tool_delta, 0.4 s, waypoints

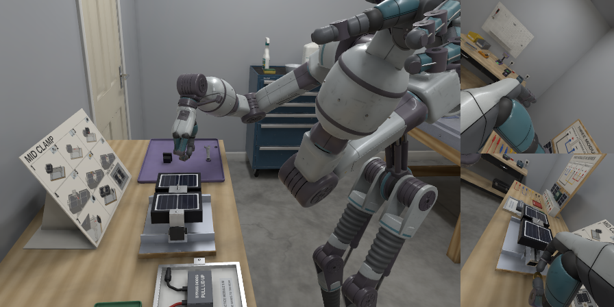R -134 484 1087, 0 100 -1, -28 0 -96, 5, tips 24 39 133, 27 74 135, 9 55 81. L 157 33 423, -87 24 -43, -44 1 90, 119, tips 21 14 152, 30 -130 154, 6 -130 154. Base. Camera 612, 1 39 92, 100 -3 0

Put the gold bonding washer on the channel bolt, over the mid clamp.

R542637467500500500495t501504499i501496498m500500500 L500500500500500500500t500500500i500500500m500500500 B500500500
